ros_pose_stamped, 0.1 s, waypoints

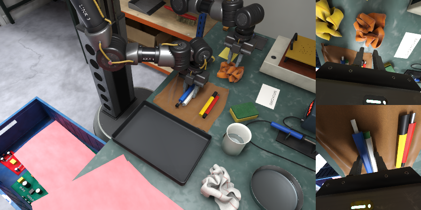R 398 -42 24, 0 -11 -99, 100 0 0, 36. L 495 141 109, 0 0 -100, 100 -1 0, 27. Base. Camera 637 -634 741, -35 51 -79, 83 56 0
right_pose: {position: {x: 0.3982, y: -0.0421, z: 0.0244}, orientation: {x: 0.707, y: 0.705, z: -0.038, w: 0.039}}
right_gripper: {position: 0.0363}
left_pose: {position: {x: 0.4949, y: 0.1414, z: 0.1088}, orientation: {x: 0.711, y: 0.704, z: 0.002, w: 0.001}}
left_gripper: {position: 0.0265}
base: {forward: 0.0000, left: 0.0000, turn_left: 0.000}

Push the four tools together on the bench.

right_pose: {position: {x: 0.4148, y: -0.0424, z: 0.0255}, orientation: {x: 0.707, y: 0.705, z: -0.039, w: 0.038}}
right_gripper: {position: 0.0328}
left_pose: {position: {x: 0.4947, y: 0.1411, z: 0.1090}, orientation: {x: 0.710, y: 0.704, z: 0.001, w: -0.001}}
left_gripper: {position: 0.0270}
base: {forward: 0.0002, left: 0.0000, turn_left: 0.000}
